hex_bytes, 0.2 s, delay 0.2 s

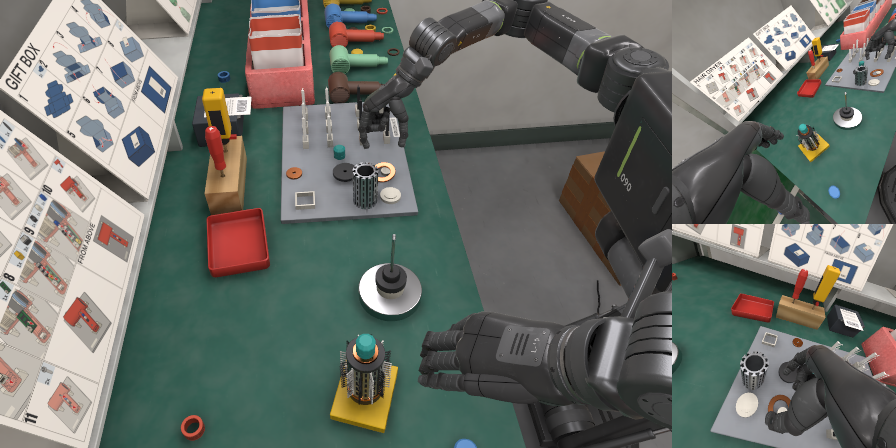R 77 710 880, 6 94 -35, -99 9 10, 40, tips 15 9 125, 15 84 126, 7 44 74, -10 40 66, -21 39 59. L 144 506 251, 8 98 16, 89 0 -45, 96, tips 15 12 123, 21 -106 124, 4 -106 125, -13 -107 122, -28 -104 102. Base. Camera 840, -3 74 67, 100 3 0

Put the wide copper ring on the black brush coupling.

7708309458237D8831965800800800800800800800800800800800800800800800800800800800800800000800800800800800800800800800800800800800800800800800800
